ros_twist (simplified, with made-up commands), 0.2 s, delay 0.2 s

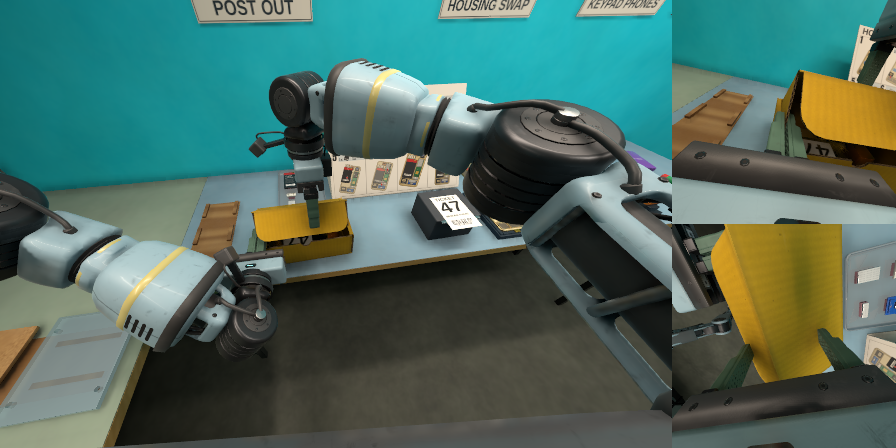R 568 30 932, -11 -1 -99, 98 14 -11, 90. L 537 148 886, 99 12 -11, 12 -99 -2, 2. Base. Head -3 47. Camera 210 -4 1261, 68 -4 -73, -5 -100 0

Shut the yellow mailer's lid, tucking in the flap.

right_twist: {linear: {x: 0.001, y: 0.002, z: -0.005}, angular: {x: 0.00, y: 0.02, z: 0.02}}
right_gripper: {position: 0.090}
left_twist: {linear: {x: 0.000, y: 0.000, z: 0.000}, angular: {x: -0.01, y: 0.01, z: 0.01}}
left_gripper: {position: 0.017}
cmd_vel: {linear: {x: 0.000, y: 0.000}, angular: {z: 0.00}}
head: {pan: 0.00, tilt: 0.00}
